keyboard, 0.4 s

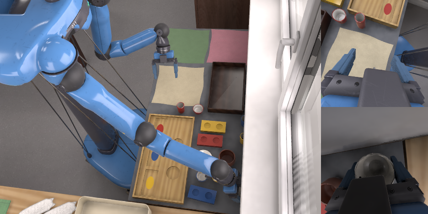R 127 1426 449, 37 93 -6, -17 0 -99, 81. L -170 1355 1026, -2 82 -58, -100 0 4, 94. Base. Camera 1479, -12 84 52, 99 14 0

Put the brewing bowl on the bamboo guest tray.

R> a43 r36 w26 x3
